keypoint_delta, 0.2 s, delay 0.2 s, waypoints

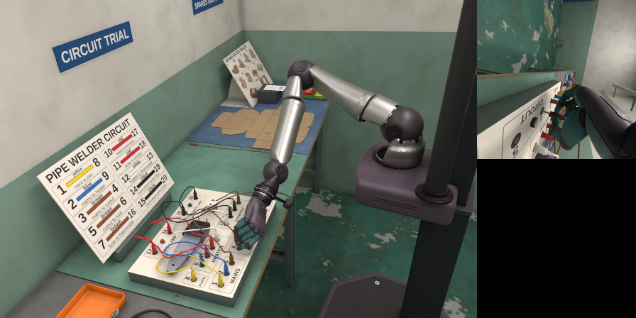R -59 743 817, -79 59 -17, 21 0 -98, 0, tips 18 35 107, 20 55 108, 6 45 63, -10 43 56, -22 41 51. Base. Camera 1591, -3 50 87, 100 7 0

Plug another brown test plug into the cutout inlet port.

R503506501500499495498498504t502509495i501492495m500500500r500500500l500500500 B500501500
